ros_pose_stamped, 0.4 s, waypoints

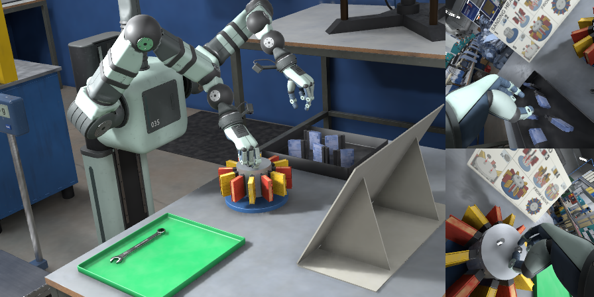R 460 -36 101, 2 0 -100, 92 -38 2, 7, tips 13 25 90, 15 52 91, 5 37 53, -8 36 47. L 447 247 180, 0 1 -100, -100 4 0, 14, tips 13 -21 104, 13 -57 105, 5 -37 63, -8 -28 56. Base. Camera 1416 -1277 784, -60 71 -37, 79 61 -9
right_pose: {position: {x: 0.4598, y: -0.0357, z: 0.1011}, orientation: {x: 0.831, y: 0.556, z: 0.009, w: 0.004}}
right_gripper: {position: 0.0071}
right_thumb: {thumb_x: 0.0126, thumb_y: 0.0251, thumb_z: 0.0901}
right_index: {index_x: 0.0154, index_y: 0.0522, index_z: 0.0911}
right_middle: {middle_x: 0.0054, middle_y: 0.0374, middle_z: 0.0530}
right_ring: {ring_x: -0.0081, ring_y: 0.0358, ring_z: 0.0472}
left_pose: {position: {x: 0.4468, y: 0.2467, z: 0.1799}, orientation: {x: -0.694, y: 0.720, z: 0.001, w: 0.002}}
left_gripper: {position: 0.0136}
left_thumb: {thumb_x: 0.0134, thumb_y: -0.0208, thumb_z: 0.1043}
left_index: {index_x: 0.0130, index_y: -0.0572, index_z: 0.1054}
left_middle: {middle_x: 0.0054, middle_y: -0.0367, middle_z: 0.0627}
left_ring: {ring_x: -0.0081, ring_y: -0.0280, ring_z: 0.0562}
base: {forward: 0.0000, left: 0.0000, turn_left: 0.000}

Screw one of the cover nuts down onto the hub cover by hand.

right_pose: {position: {x: 0.4606, y: -0.0376, z: 0.0999}, orientation: {x: 0.521, y: 0.853, z: 0.007, w: 0.005}}
right_gripper: {position: 0.0150}
right_thumb: {thumb_x: 0.0142, thumb_y: 0.0194, thumb_z: 0.0908}
right_index: {index_x: 0.0145, index_y: 0.0563, index_z: 0.0911}
right_middle: {middle_x: 0.0054, middle_y: 0.0368, middle_z: 0.0608}
right_ring: {ring_x: -0.0081, ring_y: 0.0335, ring_z: 0.0541}
left_pose: {position: {x: 0.4465, y: 0.2457, z: 0.1804}, orientation: {x: -0.694, y: 0.720, z: 0.002, w: 0.003}}
left_gripper: {position: 0.0135}
left_thumb: {thumb_x: 0.0136, thumb_y: -0.0210, thumb_z: 0.1042}
left_index: {index_x: 0.0130, index_y: -0.0568, index_z: 0.1054}
left_middle: {middle_x: 0.0049, middle_y: -0.0366, middle_z: 0.0625}
left_ring: {ring_x: -0.0082, ring_y: -0.0279, ring_z: 0.0562}
